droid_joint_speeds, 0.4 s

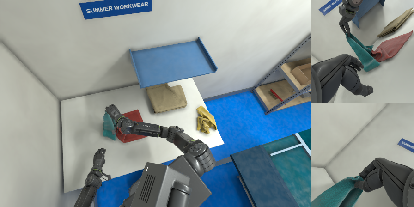R joints 32 14 -49 95 -29 -49 60, 628 -8 256, 68 10 -72, 71 11 69, 1, tips 14 25 106, 18 39 105, 6 39 105, -11 38 102, -23 47 92. L joints 10 56 -54 111 -11 -16 58, 436 157 93, 35 -24 -91, -74 53 -42, 53, tips 13 -7 104, 17 -72 105, 3 -72 105, -10 -73 102, -23 -74 92. Torso joints 851. Base. Camera 119 49 1214, 35 -32 -88, -59 -80 6

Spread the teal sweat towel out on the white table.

[0.12, 0.02, 0.07, -0.47, 0.06, 0.38, 0.07, 1.00, 0.000, 0.000, 0.000, 0.000, 0.000, 0.000, 0.000, 0.000, 0.000, 0.000, 0.000, 0.000, 0.000, 0.000, 0.000, 0.00, 0.00, 0.00, 0.00, 0.00, 0.00, 0.00, 0.34, 0.000, 0.000, 0.000, 0.000, 0.000, 0.000, 0.000, 0.000, 0.000, 0.000, 0.000, 0.000, 0.000, 0.000, 0.000, 0.000, 0.000, 0.000, 0.000]
